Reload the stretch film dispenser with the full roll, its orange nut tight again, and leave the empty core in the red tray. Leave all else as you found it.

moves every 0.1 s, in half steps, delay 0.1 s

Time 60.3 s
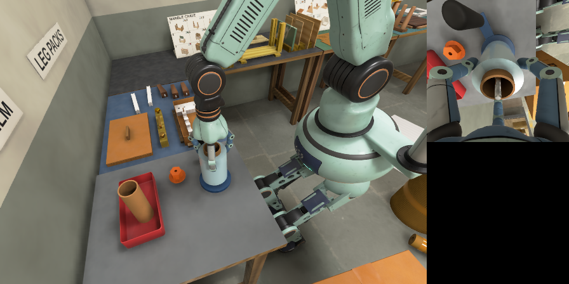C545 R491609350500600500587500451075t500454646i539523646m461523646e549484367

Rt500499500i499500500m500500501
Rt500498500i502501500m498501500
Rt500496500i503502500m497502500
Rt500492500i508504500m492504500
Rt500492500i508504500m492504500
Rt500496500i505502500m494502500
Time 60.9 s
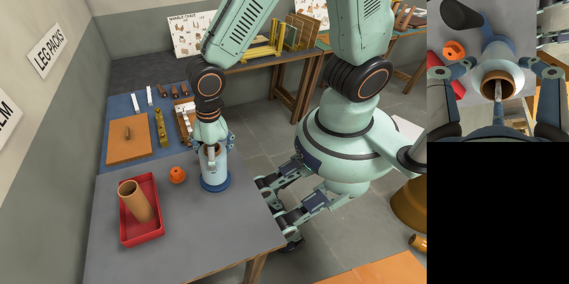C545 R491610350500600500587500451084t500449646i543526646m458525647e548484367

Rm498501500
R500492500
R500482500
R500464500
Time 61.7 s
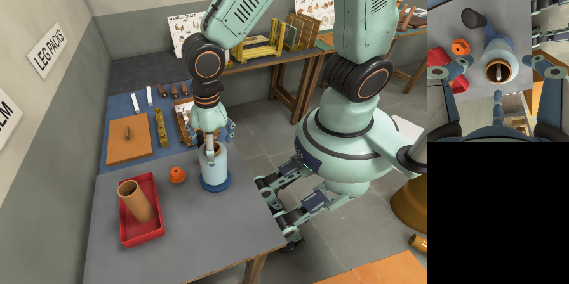C545 R490598350500600500587500451095t500445646i548528647m452528647e555481369

R417492506500494500500
R406514507500494500500
R404530508500496500500
R419544507502496501500
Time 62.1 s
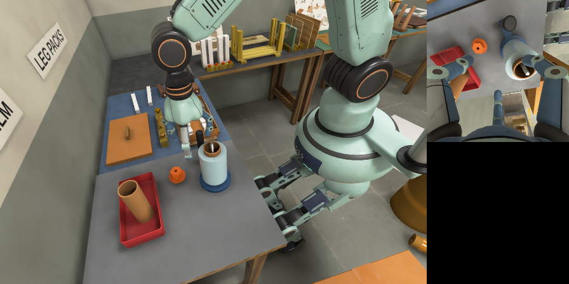C545 R473595351500600500589499454095t500445646i548528647m452528647e545486368

R439558506
R463554504499498502500
R484542503
R496524501
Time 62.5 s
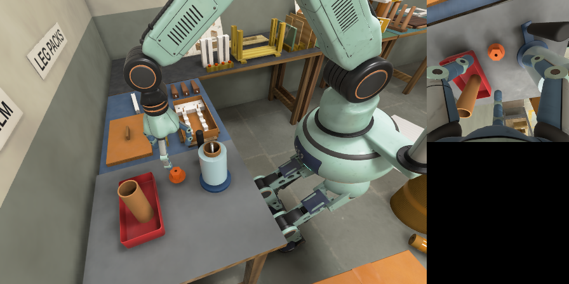C545 R459606352501600500590499456095t500445646i548528647m452528647e531496366

hold
hold
hold
hold
hold
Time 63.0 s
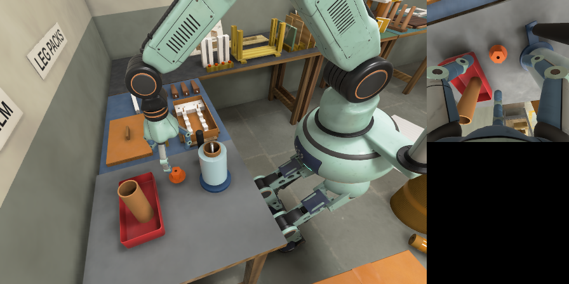C545 R459609352500600500590500456095t500445646i548528647m452528647e529497366

R500514500t500513500i490494500m510494500
R500530500
R501548498t500512500i490494500m510494500
R503560499t500511500i490494500m510494500
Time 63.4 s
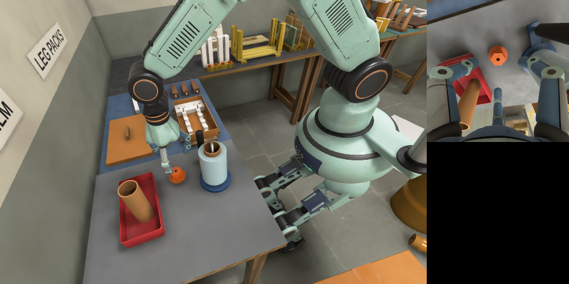C545 R459612352500600500590500456078t500454646i541524647m459524647e528498365

R502566501500502500500t500503500i496498500m504498500
R500562500t500505499i492496498m508495498
R500552500t500504500i496498500m504497500
R500536500i496498500m504497500
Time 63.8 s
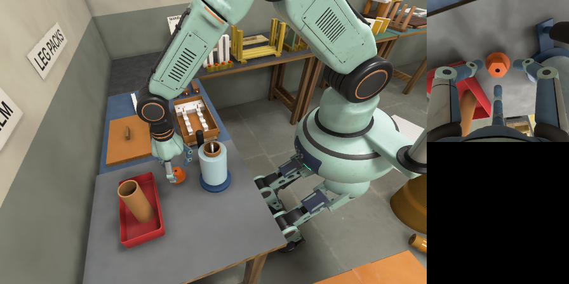C545 R459627352501600500590499455058t500463646i532519646m468519646e522504364

R500518500t500502500i497498500m504498500
Rt500510498i486492496m514492496
Rt500504499i496497499m505497499
Rt500499501i502501501m497502501
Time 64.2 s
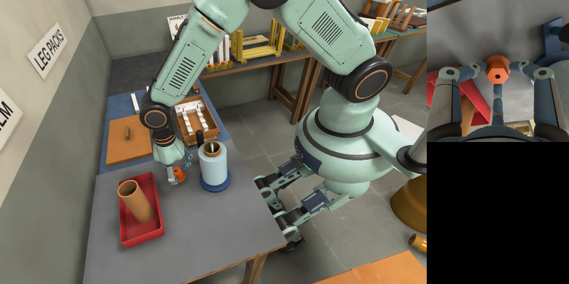C545 R459631352500600500590500455040t500470645i524514645m476513645e520507363

Rt500501501i500500502m500500502
Rt500502501i499499501
Rt500504500
Rt500504500i497498500m504498500
